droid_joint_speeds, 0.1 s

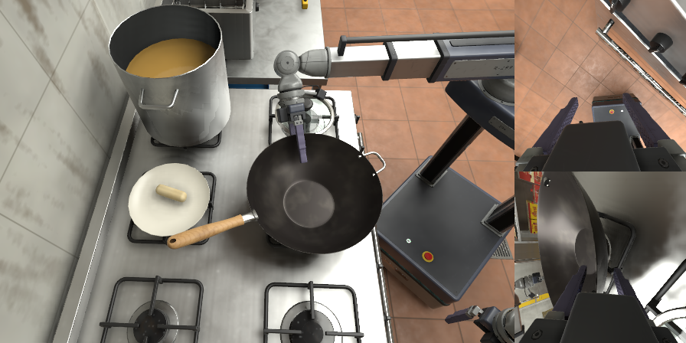R joints 41 98 124 48 -97 -8, 619 -431 91, 38 65 -66, -33 -58 -75, 48. L joints -4 87 104 0 -90 4, 647 118 15, 0 0 -100, 0 -100 0, 80. Torso joints 644. Camera 1019 -154 826, -34 -38 -86, -73 68 -1

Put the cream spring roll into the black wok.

[0.20, 0.007, 0.006, 0.41, 0.17, -0.13, 0.01, 0.00, 0.000, 0.001, 0.00, 0.00, 0.00, 0.00, -0.002]
